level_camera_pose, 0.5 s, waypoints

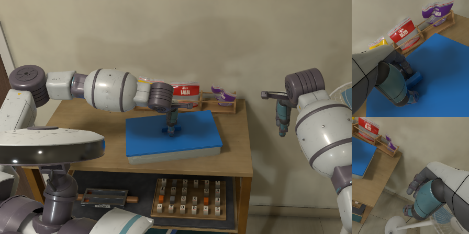R 319 719 945, 0 100 0, 18 0 98, 31, tips 22 32 153, 30 84 155, 6 83 154. L -50 866 1158, -1 100 3, -6 3 -100, 51, tips 21 -24 153, 30 -98 154, 6 -93 154. Camera 947, -2 58 82, 100 4 0
R580680486500600500518500598031t500500500i500500500m500500500 L487717539499600503494503400051t500500500i500500500m500500500

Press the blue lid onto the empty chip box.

L487713539499600503494503400051t500502500i500505500
